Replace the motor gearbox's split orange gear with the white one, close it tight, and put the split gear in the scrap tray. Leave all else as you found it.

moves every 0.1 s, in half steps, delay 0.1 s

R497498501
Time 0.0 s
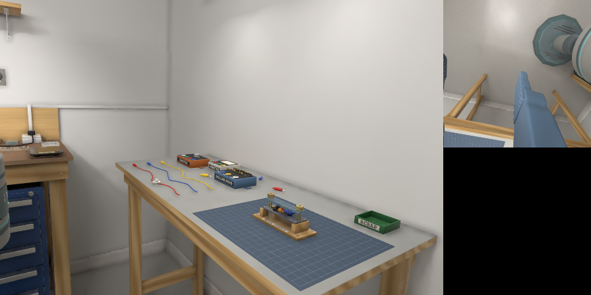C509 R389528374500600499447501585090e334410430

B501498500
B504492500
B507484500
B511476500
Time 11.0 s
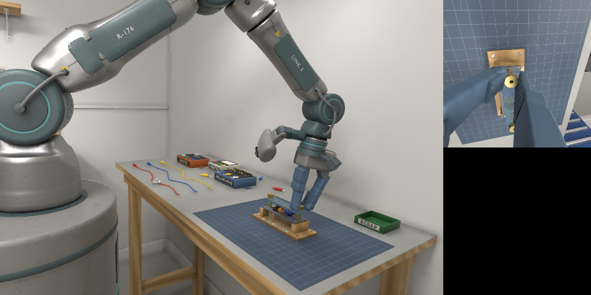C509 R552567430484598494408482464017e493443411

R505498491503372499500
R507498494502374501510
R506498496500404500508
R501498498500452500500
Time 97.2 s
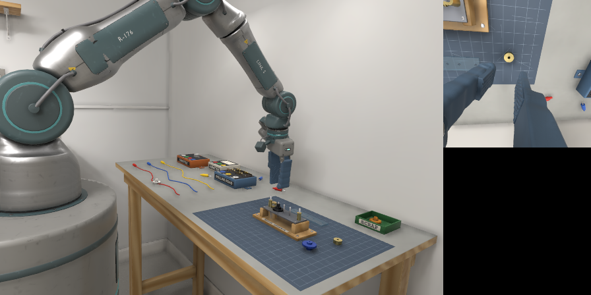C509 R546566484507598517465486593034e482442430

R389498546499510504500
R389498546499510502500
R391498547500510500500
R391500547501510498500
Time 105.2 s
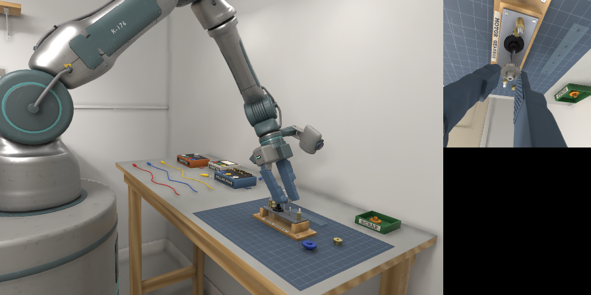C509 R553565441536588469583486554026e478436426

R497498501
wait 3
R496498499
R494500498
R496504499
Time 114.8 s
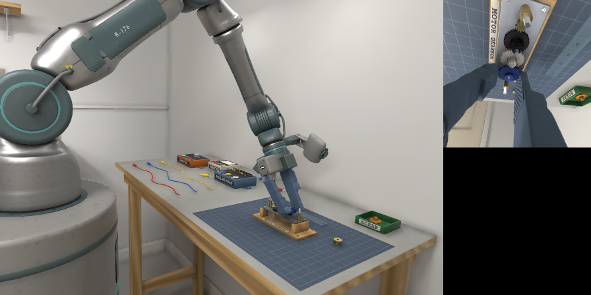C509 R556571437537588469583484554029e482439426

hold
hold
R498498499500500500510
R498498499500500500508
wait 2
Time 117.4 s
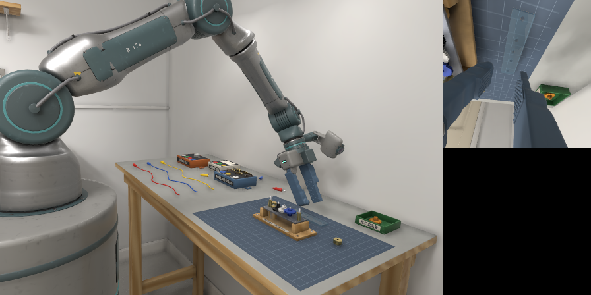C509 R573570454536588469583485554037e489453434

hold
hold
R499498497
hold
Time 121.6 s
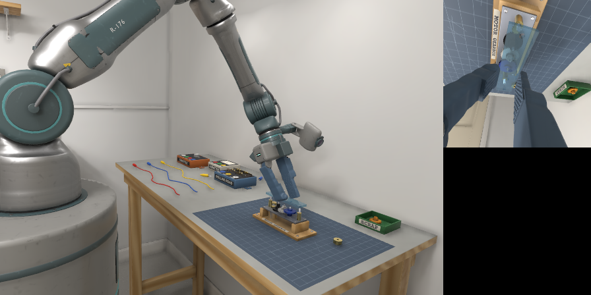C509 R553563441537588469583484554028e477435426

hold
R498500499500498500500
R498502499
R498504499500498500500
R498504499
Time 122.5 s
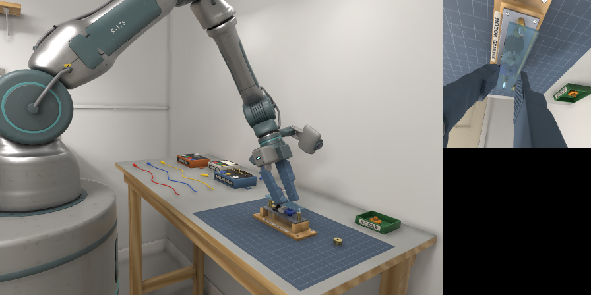C509 R553565441537588470582484555028e478436426

hold
R498500499
hold
hold
R498498499500500500510
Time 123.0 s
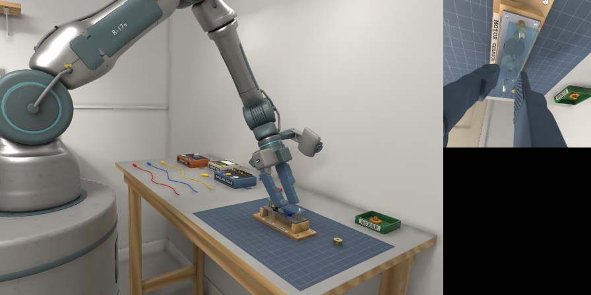C509 R553567441537588470582484555028e479437427

R498498499500500500508
hold
hold
hold
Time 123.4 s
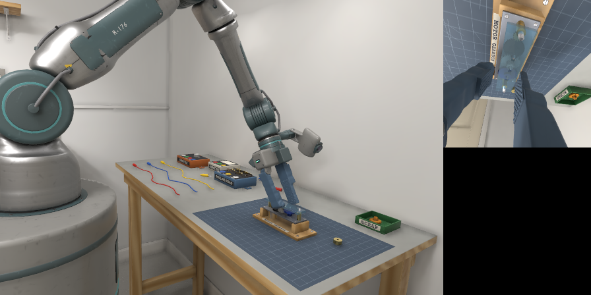C509 R553567441537588470582485555036e479437427

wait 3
R500494500
R500490500
R500478500
R499472502502496501490
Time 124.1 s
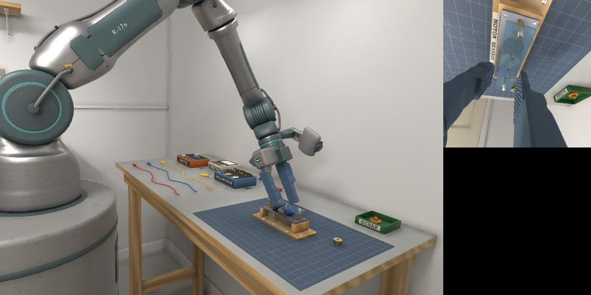C509 R553566441537588470582485555036e478437427

R496474516510472508500
R492484531518446515500
R491488541521434518500
R490494543518436520500
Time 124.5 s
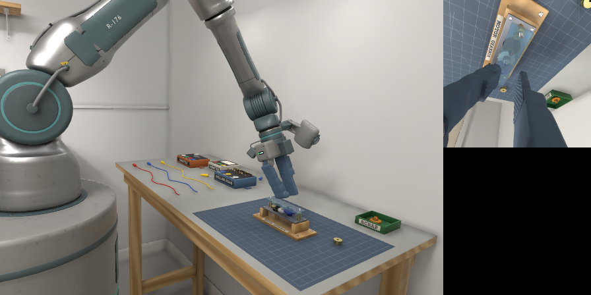C509 R552562445536592485568485572026e476432423

R491500541515440518500
R489502541513440518500
R487504540510438519500
R485504546507430520500
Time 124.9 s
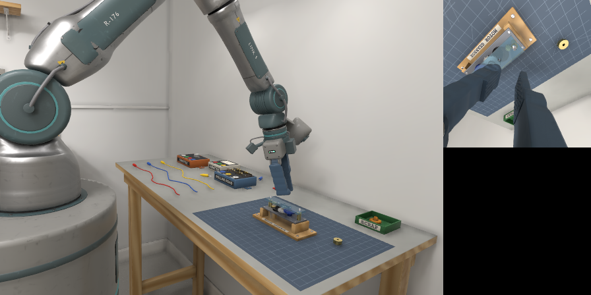C509 R551562453526596507534484593026e476430418

R484508548506424519500
R482510553504414518500
R479514561499400519500
R479518567498386516500
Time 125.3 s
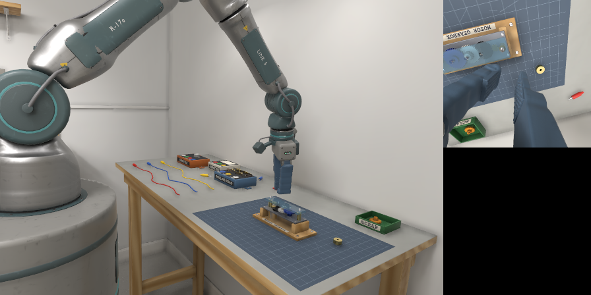C509 R548564463506598517483484597026e481435419

R479524567498380512500
R483530558497384507500
R484538548499390504500
R488540532501410503500
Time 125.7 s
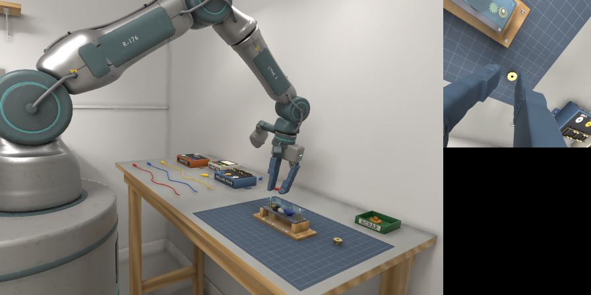C509 R545570476487599510419483556026e488447428

R493530514502448501500
R497514503500482500500
hold
hold
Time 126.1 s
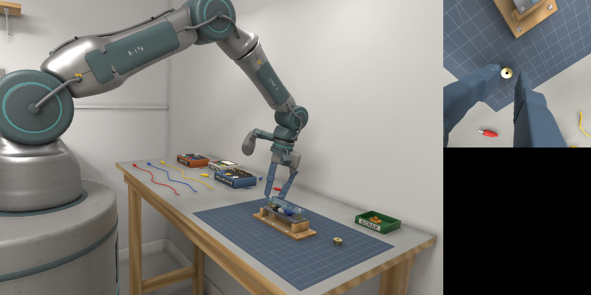C509 R544575479483598505405482526026e490455434

R501512498
R501524496
R501530496
R501524498
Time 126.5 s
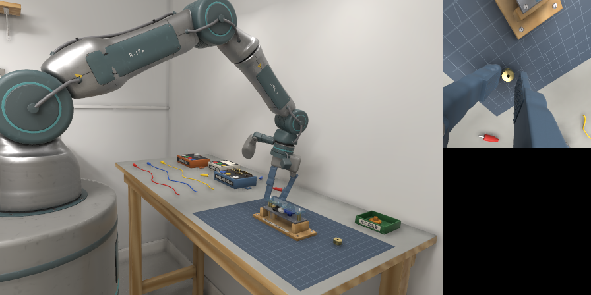C509 R544579479483598505405482527026e491457435

R501516498
R501512498
hold
R498500499
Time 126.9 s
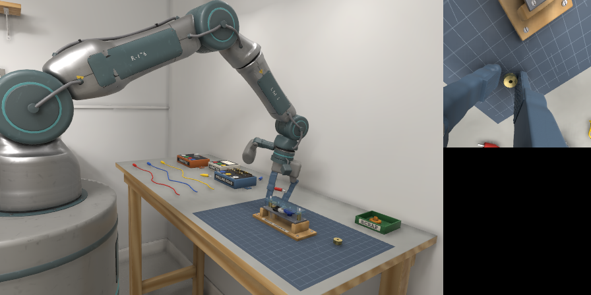C509 R545582479483598505405482527026e493460435

R498498499500500500475
hold
hold
hold
hold
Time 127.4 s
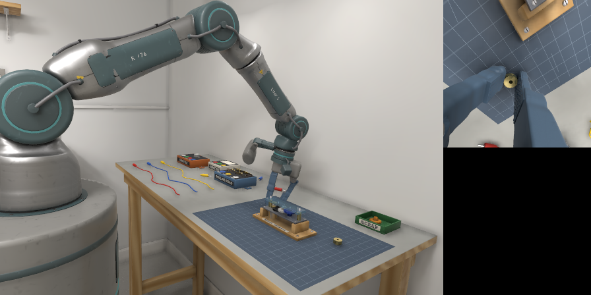C509 R545583479483598505405482527019e493460435

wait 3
R498492499
R497486497500494500500
R496468488501456498500
R495452474503414499500
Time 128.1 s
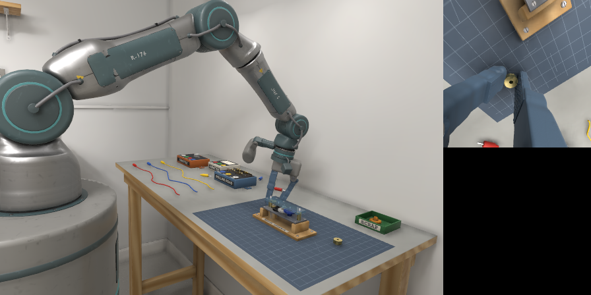C509 R545581479483598504404482524018e492460435

R493444463502388501500
R493448455500384500500
R494454448498382499500
R493456446498382499500
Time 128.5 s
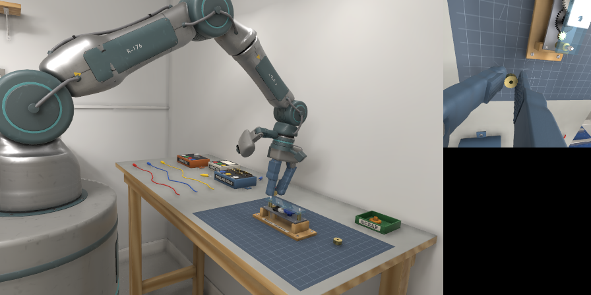C509 R544571472485599493414484451018e489453434

R494460442498382499500
R494462442500382500500
R495468440500382500500
R493476440500384500500
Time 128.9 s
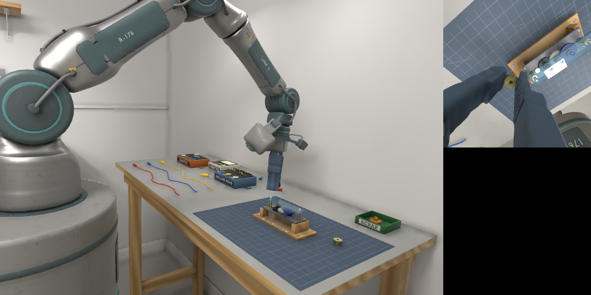C509 R543564460496599484478484404018e483443430

R494494448501392498500
R496508460501408498500
R498514478498442499500
R499512491
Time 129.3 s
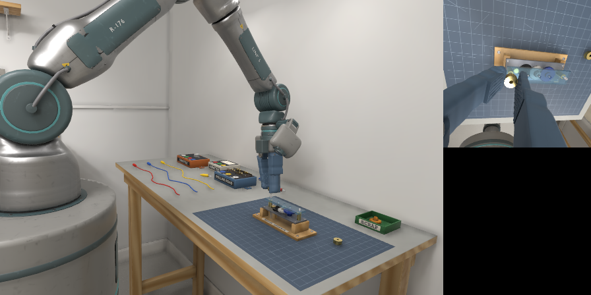C509 R542564451508599485546484413018e478435424

hold
hold
hold
hold
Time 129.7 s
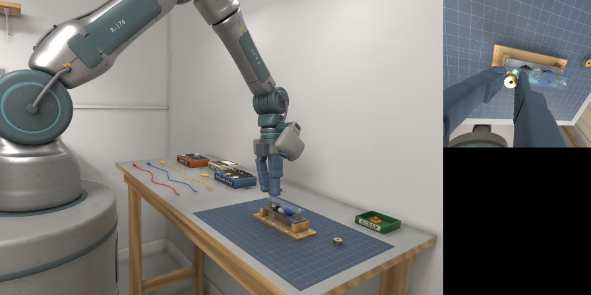C509 R542565451508598485549483415018e478435424

hold
R498500499499500497500
R498502499497500497500
R498504499
R498506499
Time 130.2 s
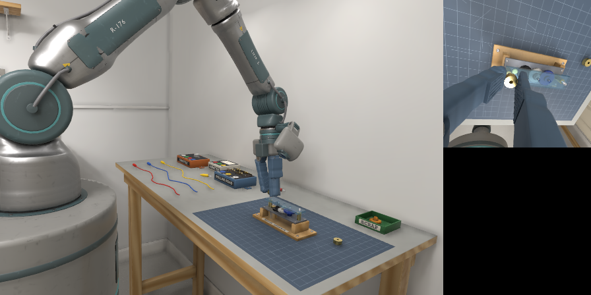C509 R542565451510598484549481415018e478435425

hold
R498504499
hold
R499500497500498500500
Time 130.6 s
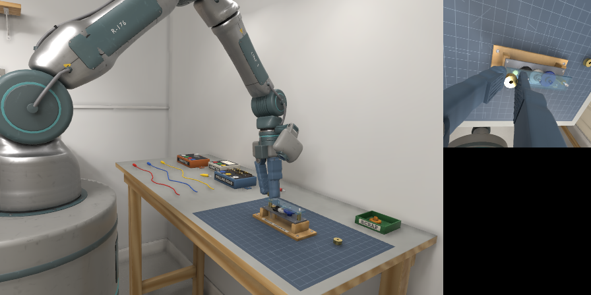C509 R542566451510598483549481415018e479436425

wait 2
R495500496501548498500
R489500496501598498500
R486500497501626498500
R487500500501628498500
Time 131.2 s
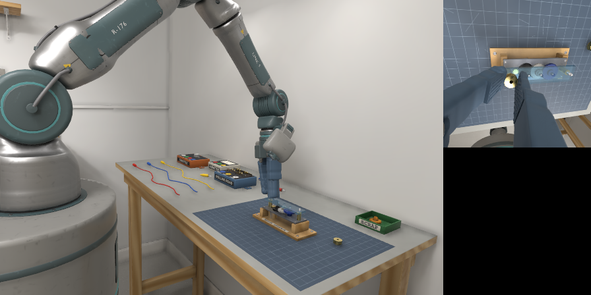C509 R541566451505598482520481404018e480437426

R487500501501628498500
R488500504503630499500
R489500507503630499500
R493500508503630499500
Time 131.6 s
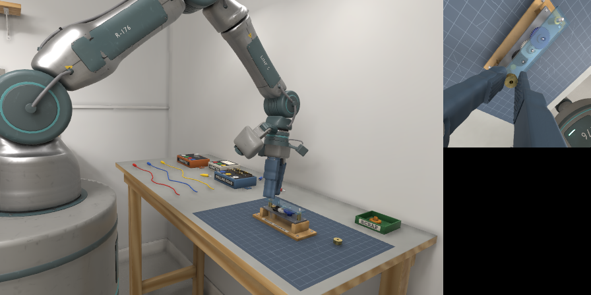C509 R539567451492598484447482417018e483440425

R494500511501628498500
R496498511501628498500
R498498512501630498500
R502498511503628499500
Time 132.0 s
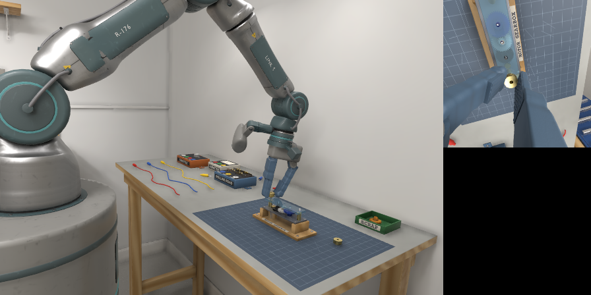C509 R538567453484599499401484500017e485440421

R505498510503628499500
R505498508500628500500
R509498505500628500500
R509498504500626500500
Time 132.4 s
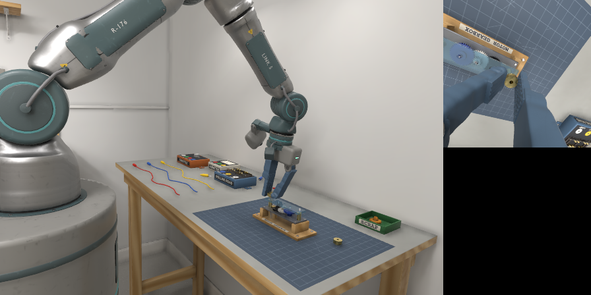C509 R539567455490599513439483577017e484437418

R510498502500626500500
R511498500500626500500
R510498497500620500500
R508498495500612500500
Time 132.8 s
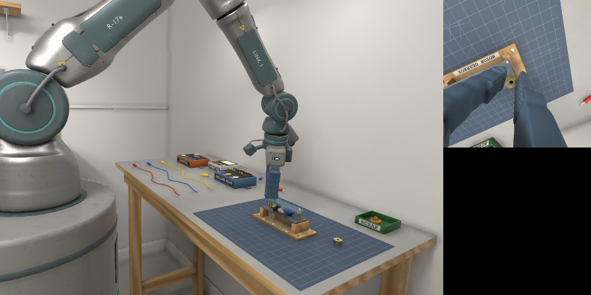C509 R541567456504598517521483596017e480433417

R507498492500606500500
R505498491500604500500
R504498491500602500500
R502498490500602500500
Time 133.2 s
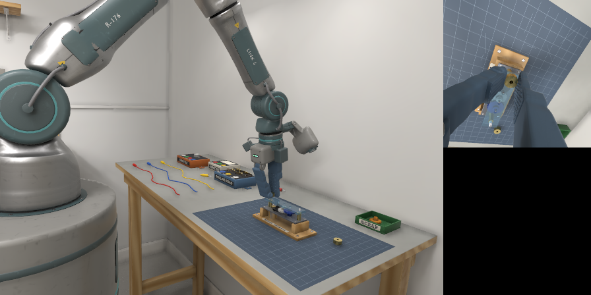C509 R542567455515598510581482556017e478432418

R500498489500604500500
R498498489500608500500
R496498488499616502500
R495498490500596500510
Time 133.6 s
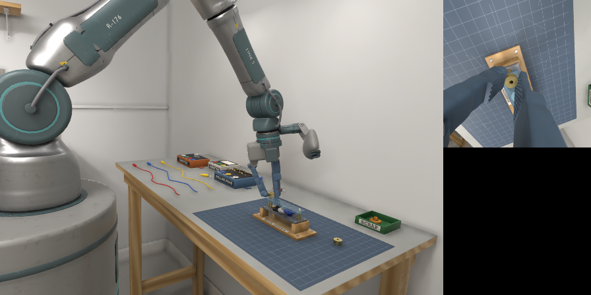C509 R543567453518598498598482488017e477432422

R496498494500552500508
hold
hold
R500498500502476501500
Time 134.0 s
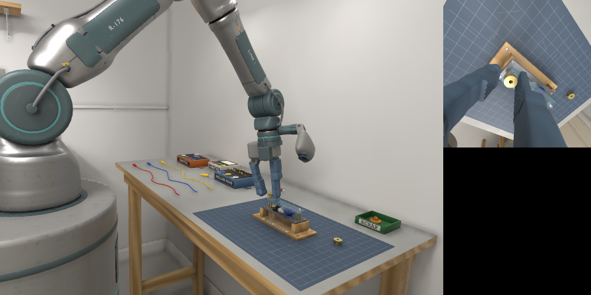C509 R543567452515598491583482448026e477434423

R503498503502432501500
R505496508502400501500
R503496510501392498500
R500496511501396498500
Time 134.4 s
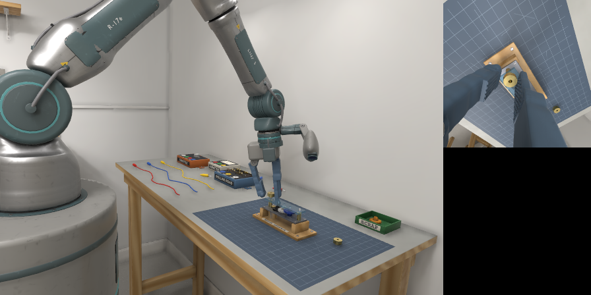C509 R543567453517599497597483484026e477433422

R496498509501396498500
R494498511502396501500
R492496510502396501500
R490496509503396499500
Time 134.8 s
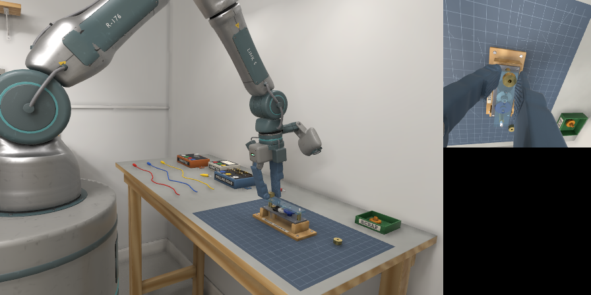C509 R543567455515598509584483552026e478432419

R489496507503394499500
R485498505502386501500
R484498503502376501500
R483498500502372501500
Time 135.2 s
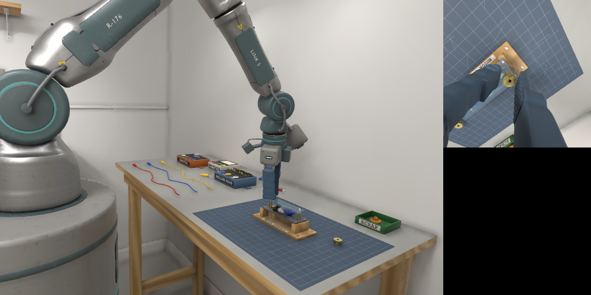C509 R541566456505598517526483595026e480433417

R482498496503372499500
R486498493503372499500
R486498491500372500500
R490498488500372500500
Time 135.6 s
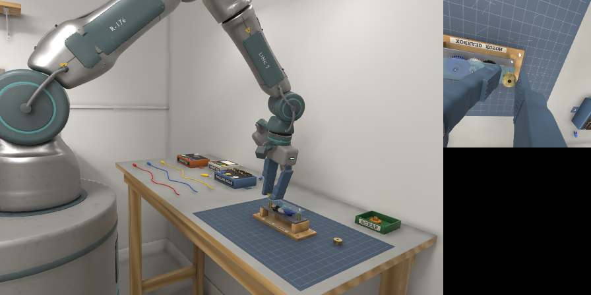C509 R538566456491598515443482580026e483436417

R490498486500372500500
R493498485500372500500
R497498486500372500500
R501496485500372500500
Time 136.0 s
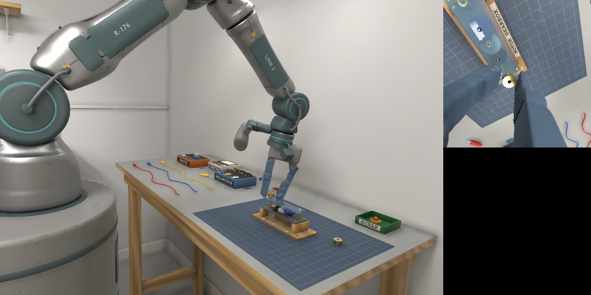C509 R537567453483599503403483516026e485439420

R506498485500372500500
R507498488500372500500
R509498488501374498500
R511498493501374498500
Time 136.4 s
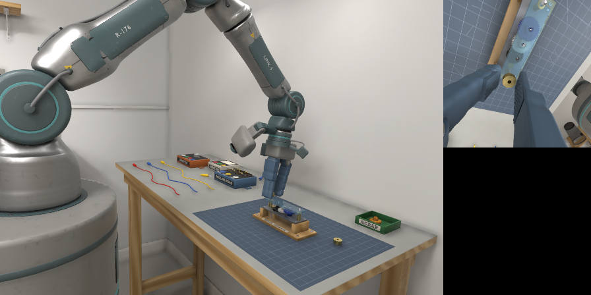C509 R538567451488599488434483426026e484440424

R512496496501374498500
R513498500501372498500
R511498504501378498475
R506500502499418497500
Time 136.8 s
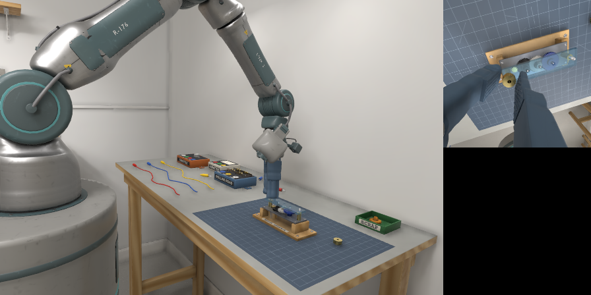C509 R541567450503599484515484403026e480437425

R502498501498464499500
R501498498500494500500
hold
hold
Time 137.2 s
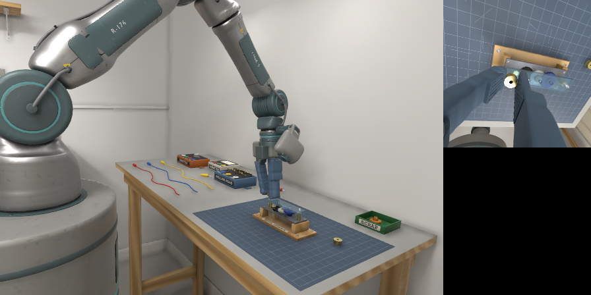C509 R542567451509599485550483415018e479436425

R493498495500552500500
R489498496500600500500
R486498497499628502500
R485498499499628502500
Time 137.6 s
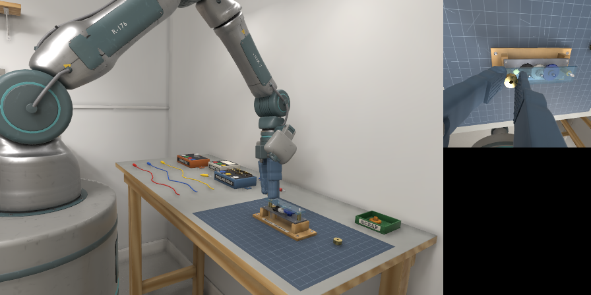C509 R541567451504599484520483404018e480437425

R487498501498628499500
R488498504498628499500
R489498507500628500500
R490498509499628502500
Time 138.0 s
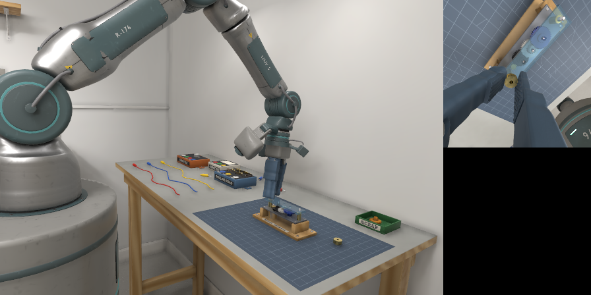C509 R539567451490599487438483424018e483440424

R494498511499628502500
R496498511500628500500
R500498511500628500500
R502498511500628500500
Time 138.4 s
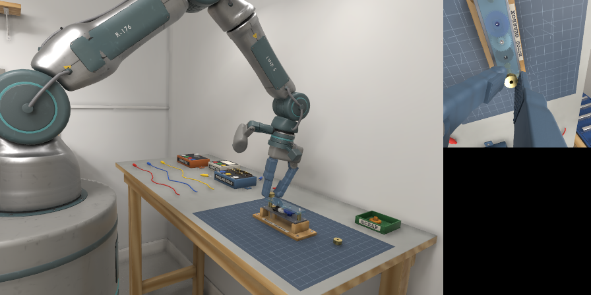C509 R538567453483599501401483501017e485440421

R505498510500628500500
R505498508499628502500
R508498507499628502500
R509498504497628501500
